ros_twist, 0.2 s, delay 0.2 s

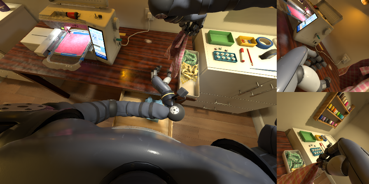R 544 -111 548, 26 -29 -92, 61 -69 39, 0, tips 15 49 123, 23 56 127, 4 45 124, -12 47 121, -27 49 109. L 437 -61 410, 96 -23 -13, -23 -97 0, 27, tips 15 -28 123, 21 -69 125, 4 -72 125, -12 -73 121, -28 -75 109. Base. Camera 110 11 802, 41 8 -91, 19 -98 0

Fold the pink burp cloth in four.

right_twist: {linear: {x: 0.000, y: 0.000, z: 0.000}, angular: {x: 0.00, y: 0.00, z: 0.00}}
right_gripper: {position: 0.000}
right_thumb: {thumb_x: 0.000, thumb_y: 0.000, thumb_z: 0.000}
right_index: {index_x: 0.000, index_y: 0.000, index_z: 0.000}
right_middle: {middle_x: 0.000, middle_y: 0.000, middle_z: 0.000}
right_ring: {ring_x: 0.000, ring_y: 0.000, ring_z: 0.000}
right_little: {little_x: 0.000, little_y: 0.000, little_z: 0.000}
left_twist: {linear: {x: 0.087, y: -0.012, z: 0.023}, angular: {x: 0.00, y: -0.04, z: 0.05}}
left_gripper: {position: 0.036}
left_thumb: {thumb_x: 0.000, thumb_y: 0.000, thumb_z: 0.000}
left_index: {index_x: 0.000, index_y: 0.000, index_z: 0.000}
left_middle: {middle_x: 0.000, middle_y: 0.000, middle_z: 0.000}
left_ring: {ring_x: 0.000, ring_y: 0.000, ring_z: 0.000}
left_little: {little_x: 0.000, little_y: 0.000, little_z: 0.000}
cmd_vel: {linear: {x: 0.000, y: 0.000}, angular: {z: 0.00}}
